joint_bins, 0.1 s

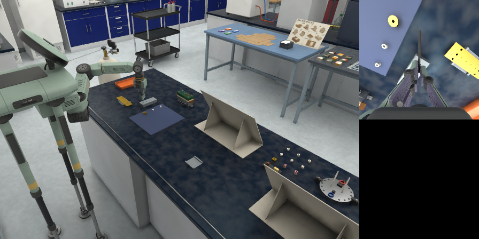R joints -64 107 85 101 76 90 -71, 729 107 81, 6 4 -100, -55 84 0, 4. Torso joints 608. Base. Camera -125 -1384 1027, 52 64 -56, 77 -63 0

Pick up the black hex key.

127 129 121 129 124 133 150 0 128 128 128 128
